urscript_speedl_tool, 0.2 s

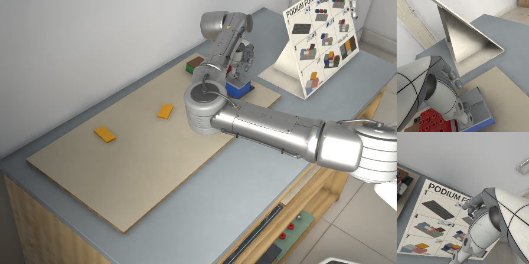R 491 680 1389, 0 100 0, -54 0 84, 104, tips 9 -10 133, 25 112 135, 7 113 135, -11 113 131. L 219 899 1310, 13 99 -7, -64 2 -77, 18, tips 16 -27 122, 17 -75 124, 7 -47 79, -11 -44 69. Base. Camera 979, 6 66 75, 100 -9 0

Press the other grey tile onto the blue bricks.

speedl(in_tool([0.000, 0.000, 0.000, 0.00, 0.00, 0.00]), a=5) # right
rq_move(0) # right
set_thumb([0.000, 0.000, 0.000]) # right
set_index([0.000, 0.000, 0.000]) # right
set_middle([0.000, 0.000, 0.000]) # right
set_ring([0.000, 0.000, 0.000]) # right
speedl(in_tool([-0.004, 0.000, 0.003, -0.05, -0.25, 0.07]), a=5) # left
rq_move(232) # left
set_thumb([0.005, -0.033, 0.000]) # left
set_index([0.006, 0.031, 0.003]) # left
set_middle([0.000, 0.000, 0.000]) # left
set_ring([0.000, 0.001, 0.005]) # left
set_base([0.000, 0.000, 0.00])
